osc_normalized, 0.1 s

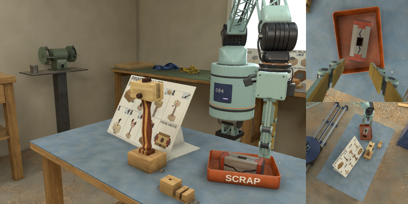R 837 547 116, 0 0 -100, -97 -24 0, 72. Base. Camera 1706 853 463, -72 -66 -23, -68 74 0

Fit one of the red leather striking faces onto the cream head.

[-0.003, 0.003, -0.008, 0.000, 0.000, 0.000, 0.18, 0.000, 0.000, 0.000]
